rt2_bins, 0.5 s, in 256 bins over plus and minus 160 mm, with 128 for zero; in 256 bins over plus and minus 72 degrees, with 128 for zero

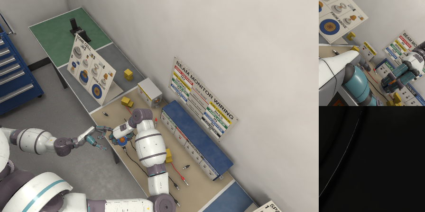R 483 -177 1008, -1 0 -100, -71 71 1, 47, tips 20 24 153, 34 91 155, 9 91 154. L 450 -95 985, 33 -92 -20, -94 -34 0, 66, tips 21 1 154, 22 -116 155, 9 -54 92. Camera 116 -538 2293, 46 21 -86, 53 -85 8

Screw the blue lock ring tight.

0 128 128 128 128 128 128 186 128 128 128 128 128 128 128 128 128 145 87 128 129 127 128 131 128 123 128 128 132 128 128 128 128
